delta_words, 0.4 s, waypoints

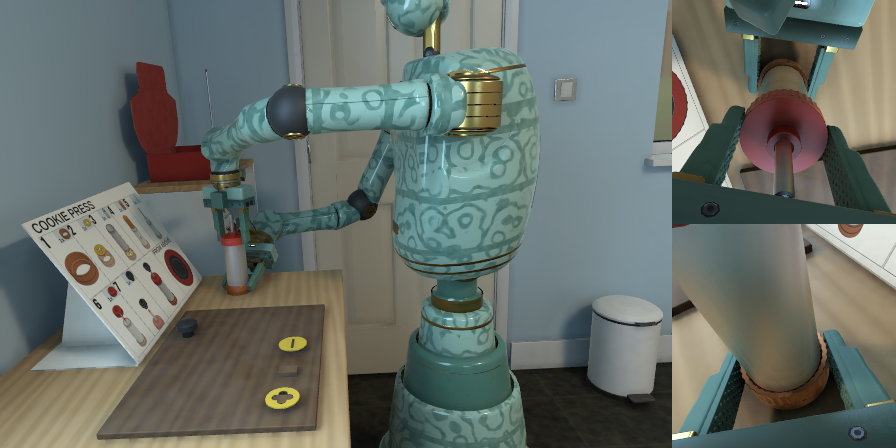R -256 414 1091, -28 46 -84, -95 1 32, 58. L -256 295 1090, 1 100 1, 91 -1 -41, 58. Base. Camera 431, -1 25 97, 100 5 0

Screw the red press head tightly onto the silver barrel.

R right 0 tipaway 0 close 10 L right 1 tipaway 1 cw 45 tipleft 1 close 5 B500500500
